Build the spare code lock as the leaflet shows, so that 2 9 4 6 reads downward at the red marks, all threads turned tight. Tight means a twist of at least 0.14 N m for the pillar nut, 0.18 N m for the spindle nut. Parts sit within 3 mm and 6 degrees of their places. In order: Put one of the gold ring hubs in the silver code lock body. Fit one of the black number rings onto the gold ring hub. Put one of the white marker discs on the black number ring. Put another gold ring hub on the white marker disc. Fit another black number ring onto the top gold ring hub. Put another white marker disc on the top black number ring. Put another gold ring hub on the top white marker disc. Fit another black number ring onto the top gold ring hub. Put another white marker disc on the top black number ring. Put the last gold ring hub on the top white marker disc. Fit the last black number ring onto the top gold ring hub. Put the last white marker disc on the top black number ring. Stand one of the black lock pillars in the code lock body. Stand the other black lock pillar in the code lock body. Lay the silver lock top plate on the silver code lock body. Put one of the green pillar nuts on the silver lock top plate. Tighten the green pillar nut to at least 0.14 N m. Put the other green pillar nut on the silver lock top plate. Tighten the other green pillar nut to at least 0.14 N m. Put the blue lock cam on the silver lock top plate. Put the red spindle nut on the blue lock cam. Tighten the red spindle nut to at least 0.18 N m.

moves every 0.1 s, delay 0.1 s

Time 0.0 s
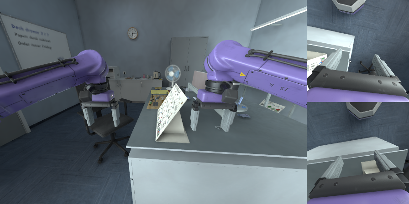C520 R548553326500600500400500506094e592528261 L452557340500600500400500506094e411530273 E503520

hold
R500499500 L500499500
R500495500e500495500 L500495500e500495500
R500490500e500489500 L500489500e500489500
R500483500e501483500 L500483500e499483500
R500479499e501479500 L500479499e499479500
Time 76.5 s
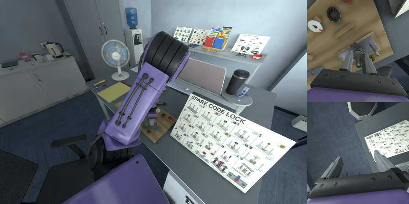C542 R609544252500600500444500583094e583519177 L498647361500600500505500400030e508523313 E556542

L500502500500500500510
L500500500500500500509
hold
L500500500
hold
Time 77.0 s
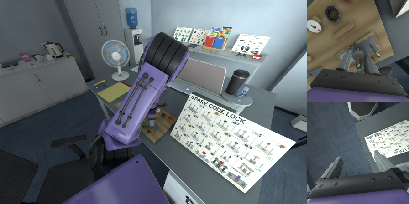C542 R609544252500600500444500583094e583519177 L498648361500600500505500400039e508523314 E556542

hold
L500476500
L497454502500500500494
L486446510500499500500e496483469
L471458519
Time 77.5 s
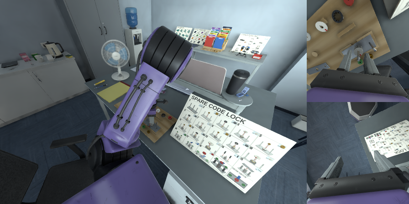C542 R609545252500600500444500583094e583519177 L498638361500600500505500400033e508520308 E556542

L458476529499498500500
L450490536
L447498538500498501500
L447500538500498501500
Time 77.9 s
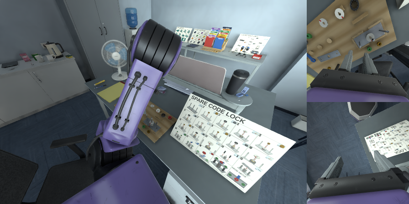C542 R609544252500600500444500583094e583519177 L483629372501600499507499400033e502518310 E556542

L447501537
L447503537501498501500
L447507538501498501500
L447511538
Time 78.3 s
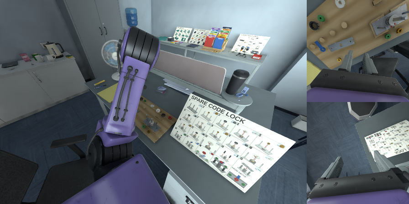C542 R609544252500600500444500583094e583519178 L464630386500600500509500400033e492522325 E556542

L449518536501498500500
L453524533501498500500
L463531526
L474533519501499501500
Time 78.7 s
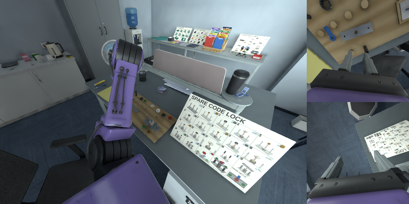C542 R609544252500600500444500583094e584519177 L444638399501600499512499401033e477534341 E556542

L486531511
L493524506501499501500
L498514502
hold
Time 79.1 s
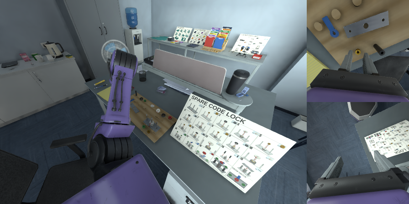C542 R609544252500600500444500583094e583519177 L440647402500600499513499401033e474540345 E556542

hold
hold
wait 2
L501510500500498500500
L501519499500497499500
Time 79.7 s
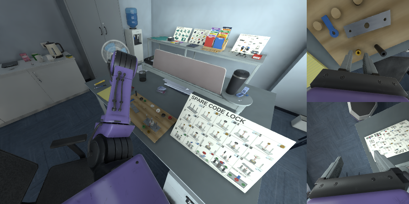C542 R609544252500600500444500583094e583519177 L440648402500600500513500401033e473541345 E556542

L500519499
L499512500500499500500
hold
hold
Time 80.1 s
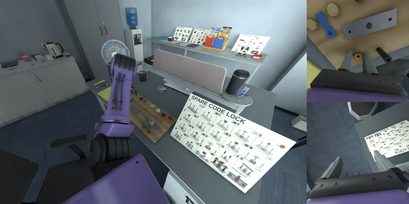C542 R609544252500600500444500583094e583519177 L440654402500600500516500401033e472544347 E556542

hold
L501500500500500500467
L500500500
hold
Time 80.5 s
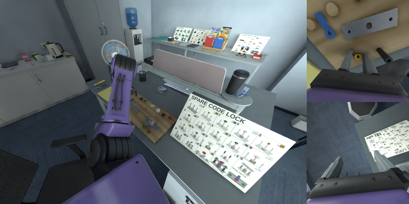C542 R609544252500600500444500583094e583519177 L440654402500600500516500401021e472544347 E556542

hold
hold
hold
L500476500
L502453499500499500500e512475485
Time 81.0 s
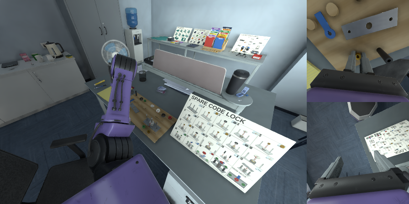C542 R609544252500600500444500583094e583519177 L440653402500600500516500401017e473543347 E556542

L509440494500497500500
L518445486500494500500
L530457478500492500500
L539470472499491500500
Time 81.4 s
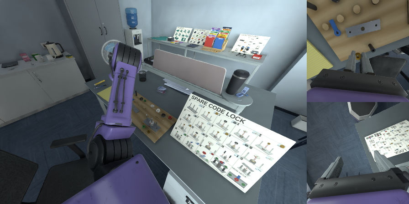C542 R609544252500600500444500583094e583519178 L444634400500600501520501402017e478534341 E556542

L546482468499491500500
L549489465499491500500
L550494464499492499500
L550497464499492499500
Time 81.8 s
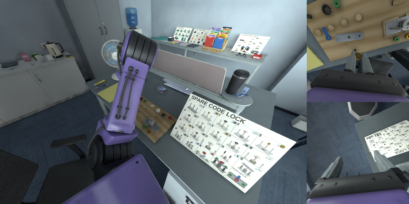C542 R609544252500600500444500583094e583519177 L461628388499600501531501405017e490524328 E556542

L550499464499491499500
L550500464499491500500e533494463
L550500464499491500500e532496462
L549500464499492500500e528497461
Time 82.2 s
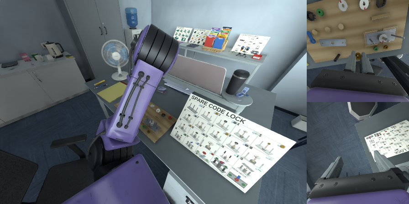C542 R609544252500600500444500583094e583519177 L479627375500600500541501409017e502520315 E556542

L544500467499492499500e522498464
L537500472500493499500
L529500479500495499500
L521500485499497500500
